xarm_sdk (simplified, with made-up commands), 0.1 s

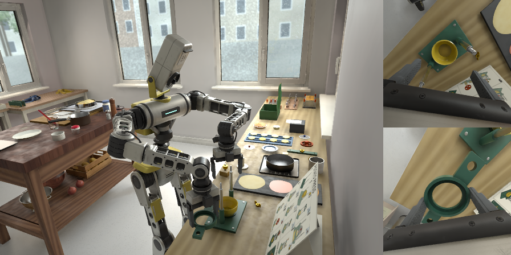R 527 -236 164, 0 0 -100, 29 96 0, 91. L 447 7 211, 0 0 -100, 53 85 0, 110. Base. Camera 1072 -795 807, -67 65 -35, 71 70 -6
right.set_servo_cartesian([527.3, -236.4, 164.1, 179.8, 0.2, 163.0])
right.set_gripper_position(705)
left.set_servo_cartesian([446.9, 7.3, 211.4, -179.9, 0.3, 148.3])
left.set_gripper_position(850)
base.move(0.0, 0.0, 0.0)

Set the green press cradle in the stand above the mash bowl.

right.set_servo_cartesian([519.9, -215.6, 211.1, 180.1, -0.2, 162.5])
right.set_gripper_position(627)
left.set_servo_cartesian([438.0, 39.3, 251.4, -179.9, 0.3, 148.8])
left.set_gripper_position(541)
base.move(-0.1, 0.0, 0.0)
